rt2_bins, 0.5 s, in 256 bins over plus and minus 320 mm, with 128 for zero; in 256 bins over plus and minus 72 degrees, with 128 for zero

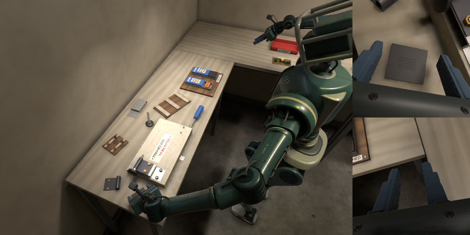R 432 -443 208, 69 12 -72, 17 -98 1, 31. L 394 694 43, 67 -20 -71, -27 -96 1, 76. Base. Camera 43 881 894, 42 -53 -74, -79 -61 -1

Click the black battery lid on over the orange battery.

0 128 128 128 128 128 128 184 128 128 119 128 128 128 79 128 128 128
